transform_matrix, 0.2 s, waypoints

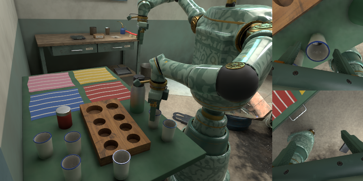R 405 -389 1062, 5 0 -100, 0 -100 0, 110. L 405 192 876, -1 0 -100, -42 -91 0, 79. Base. Camera 581 804 1297, -13 -88 -45, -99 11 6
right matrix: 0.999 0.000 0.050 0.405 0.000 -1.000 0.003 -0.389 0.050 -0.003 -0.999 1.062; gripper: 0.110
left matrix: 0.908 -0.419 -0.010 0.405 -0.419 -0.908 0.001 0.192 -0.009 0.004 -1.000 0.876; gripper: 0.079
base: 0.000 0.000 0.000

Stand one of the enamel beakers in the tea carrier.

left matrix: 0.908 -0.419 -0.007 0.405 -0.419 -0.908 -0.001 0.192 -0.006 0.004 -1.000 0.859
